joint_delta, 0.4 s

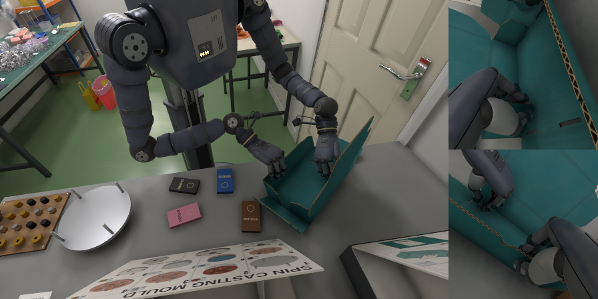R joints -4 15 -51 116 -40 -63 55, 416 -20 47, 39 3 -92, 91 8 40, 0, tips 15 39 124, 20 51 125, 5 51 124, -13 49 122, -28 49 110. L joints 14 24 -31 97 46 -49 -58, 534 97 20, 45 1 -89, -25 96 -12, 0, tips 17 -39 123, 21 -53 125, 6 -49 125, -12 -49 120, -27 -50 108. Torso joints 761. Base. Camera 643 -435 634, -54 45 -71, 70 70 -9

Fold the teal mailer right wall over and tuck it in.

R500499501503501497498502t500496500i500503500m500503500r500503500l500503500 L500498497487503510492500t504469484i498520490m499513492r500501500l500500500
